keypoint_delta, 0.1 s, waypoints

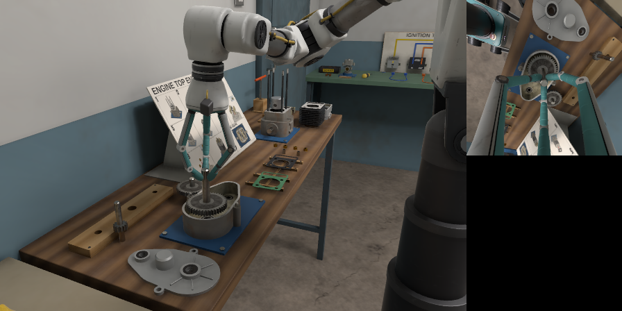R -64 321 698, -7 100 3, -89 -8 45, 10, tips 0 -12 198, 9 5 198, -11 6 199. Base. Camera 451, -1 37 93, 100 1 0

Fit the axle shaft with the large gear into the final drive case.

R499502500516501493487499508t500522491i468485483m533481482 B500500500
